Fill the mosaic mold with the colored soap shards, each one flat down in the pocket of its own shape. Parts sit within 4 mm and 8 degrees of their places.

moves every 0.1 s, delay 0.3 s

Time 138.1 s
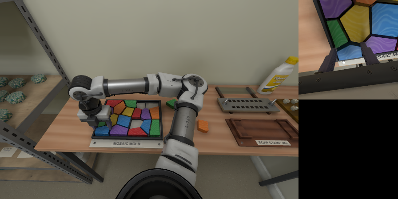C545 R450615320500600500600500500059e539566328

hold
hold
hold
hold
R501498501
R503491502500501500500
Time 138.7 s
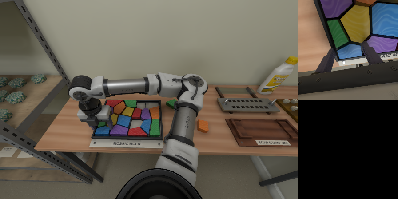C545 R450615320500600501600500500065e539566328

R513486508500507501515
R529484517500517501500
R545486526500525501500
R554489532501529502500
R557493535501531502500
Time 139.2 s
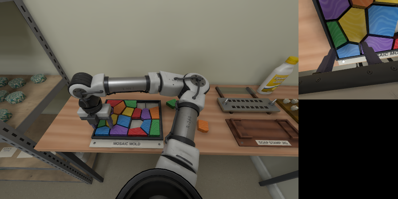C545 R451613320500600500600500499065e541565326

R558495535501532502500
R558496535500533502500
R559496535500532502500e534507466
R559497536500532502500
R559498535500532502500
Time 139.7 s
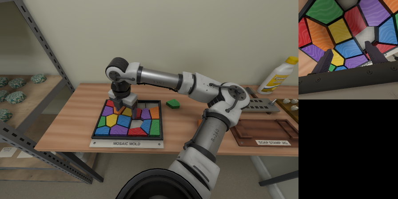C545 R478607336497600502586504449080e566564311

R559499535500532502500
R559500535500532502500
R559500536500532502500
R559500536500532502500
R559501536499532503500
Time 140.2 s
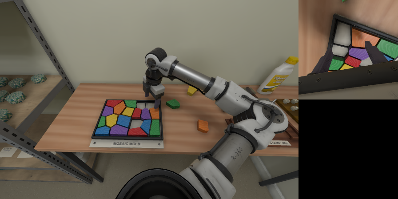C545 R509606353494600504545506411080e580567295

R559501535499532503500
R559502535499532503500
R559503536500532503500
R556505535500531503500
R552506532499528503500
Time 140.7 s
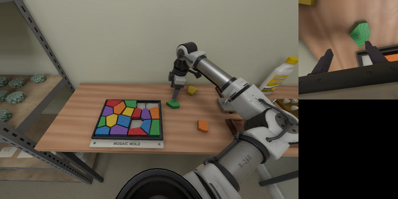C545 R536606369492599505495505400080e583567289

R541507526499522502500
R527508518500515501500
R513507510500508500500
hold
hold
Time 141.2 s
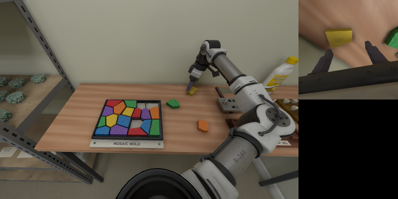C545 R567609386489599508442500419080e581568293

hold
R500500500
R499502500
R498506500
R497511500
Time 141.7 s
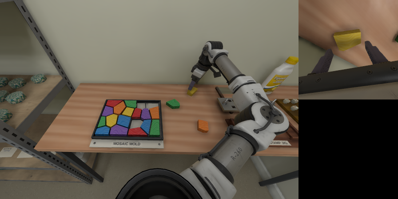C545 R570611389489599508436500423080e580568295

R497515500
R498516500
R499513500
R500509500
R500505500
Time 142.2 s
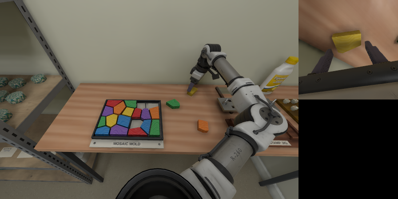C545 R569614389490599508436500423080e580570295

R500503500500500500485
hold
hold
hold
hold
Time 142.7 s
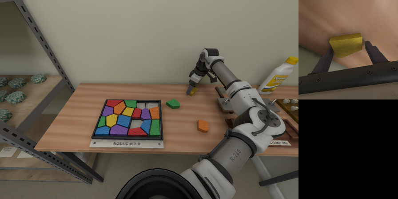C545 R569619389490599508436500423080e580572294

hold
R500496500
R500489500
R495480498500495500500
R487473493500486498500
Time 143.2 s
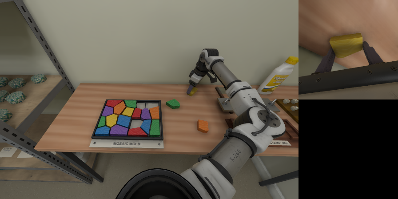C545 R569619389490599508436500423068e580572294

R476473487500475497500
R467480481500465496500
R462488479499459496500
R461492478499457496500e500500500
R461495478498457497500
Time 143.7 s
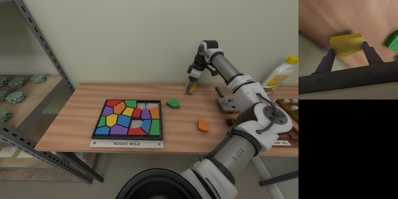C545 R562609385491599506457502410068e580567294

R461497478498458498500e498495502
R461497478498458499500e497485501
R461498478498457499500e496487503
R461499478497457499500e494486505
R461500478497457500500e492486507
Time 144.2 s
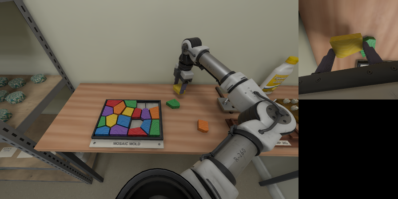C545 R544605375494600500523501403068e580565294

R460501478496457501500e492493509
R461502477496457502500e491494510
R462504479496459502500e490490510
R465505480496462502500e490494511
R472506484497470502500e492502511
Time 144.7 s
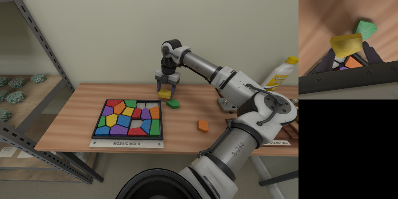C545 R522605363498600492588497452068e577559296

R481507490498480502500
R490507495499489501500
R496505498
R500503499
hold
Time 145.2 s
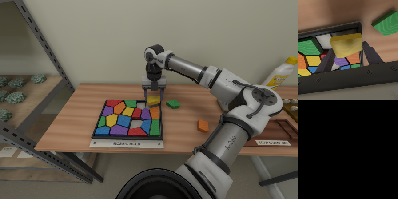C545 R508608356501599487600499503068e573558301

hold
R500500500
hold
R499502500500500501500
R499505500
R499509500499499501500
R499511500
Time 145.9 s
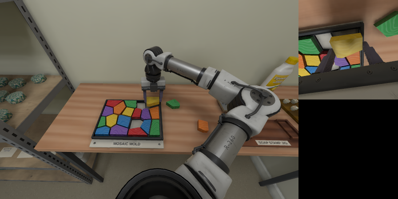C545 R508609355501599487600499505068e573559302

R499512500500500501500
R500511500
R500509500
R500507500
R500505500
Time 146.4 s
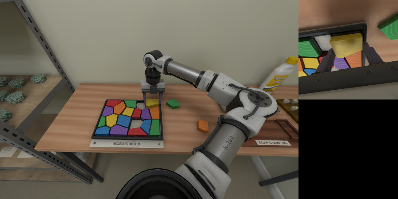C545 R507613355500599486600501506068e573562302

R500504500
hold
hold
R500502500500500500510
R500502500500500500506
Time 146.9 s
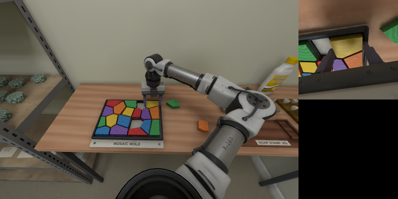C545 R507617355500599486600501506068e573563302

hold
hold
hold
hold
R500498500
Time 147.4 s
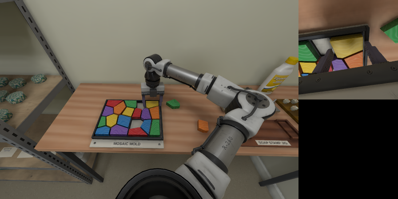C545 R507617355500599486600500506077e573563303

R500492500
R494485500500506500500
R484481498501518498500
R474483497502529497536
R468488496503536496500
R465493495503539496500
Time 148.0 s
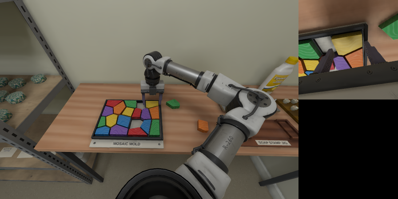C545 R506613355500599486600500500074e573562303

R464495495503540496500
R464497496503540497500
R465498496503541497500
R465500495503541498500e479491513
R464500495504540498500e479497515
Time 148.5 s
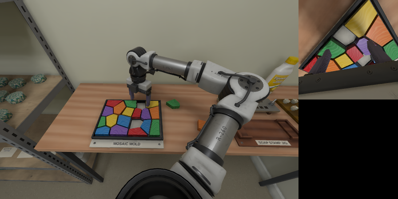C545 R489608353500600492580495440097e565552308

R466502496503539499500
R468503497503536499500e479498514
R475505497503529500500e484508513
R483506497502520500500e490509510
R491505499501511500500
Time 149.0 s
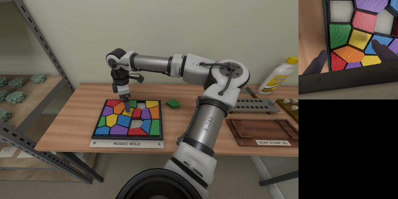C545 R471608351500600497522497403110e554547314

R496502500500505500500
R499501500
hold
hold
R499502500
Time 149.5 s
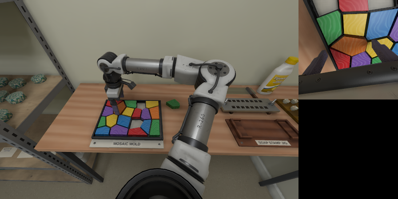C545 R465610351500600500496500400110e549549319

R499505501501499500500
R499509501
R499510501
R499508500
R500506500
R501504501
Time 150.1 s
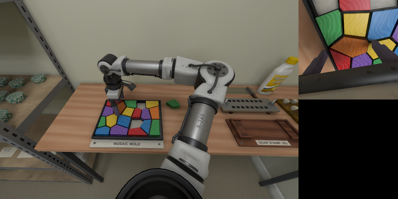C545 R464613351500600501497501400110e549549319

R501502502
R500500503
R500499503
R500500503
R501500503
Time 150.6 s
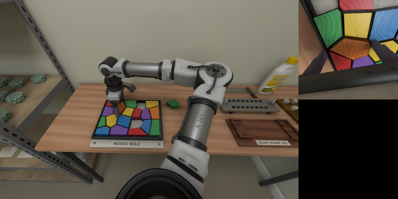C545 R464615351500600501497501400110e549551320

hold
hold
hold
R502494500500499500500
R506487501500496500476
R521484503500487500500
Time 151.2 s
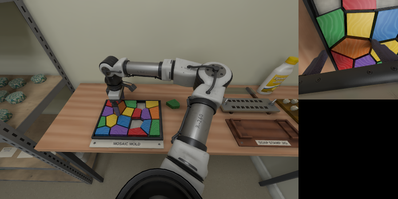C545 R465615353500600501497501400110e548551320

R538486504500477500500
R551489505500470500500
R557492505499466500500
R559495505499464499500
R559497506500464499500
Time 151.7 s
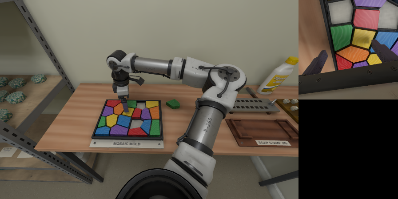C545 R473609354500600501514501401110e555550315

R559499506500464500500
R560500507500464500500
R560501506500463499500
R558502506500464499500
R555505506500466499500
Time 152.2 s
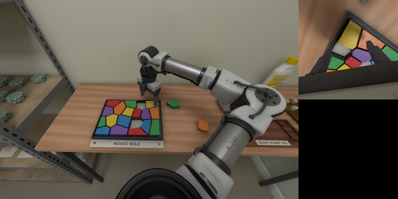C545 R505607356499600500573501432086e573557301

R549507506500470499500
R535508504500478499500
R521508502500487500500
R509507501500494500500
R503505500
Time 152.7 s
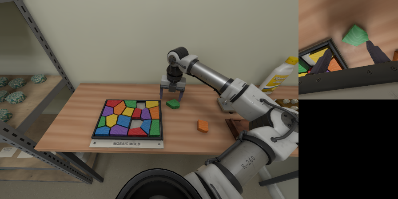C545 R533609359500600500598500483086e584564287

hold
hold
hold
R499503501
R499507502
R498512502
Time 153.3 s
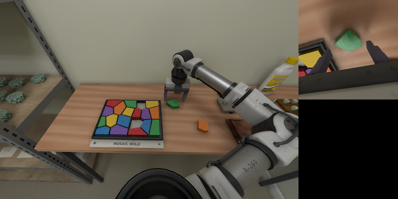C545 R537612359500600500600500491086e586566285

R499513501
R499512500
R500509501
R500506501
R500504500500500500485
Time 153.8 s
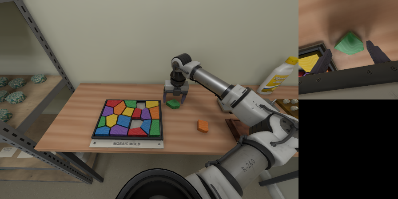C545 R536616360500600500600500491086e585568285

hold
hold
hold
hold
hold
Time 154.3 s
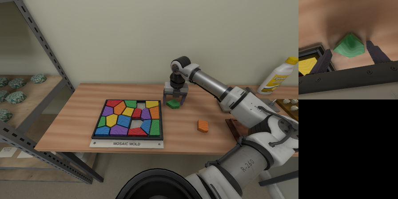C545 R536619360500600500600500491086e586570285

R500499500
R500493500
R498485499500499500500
R489475493500494500500
R478470485500487500500
R463475474500479500500
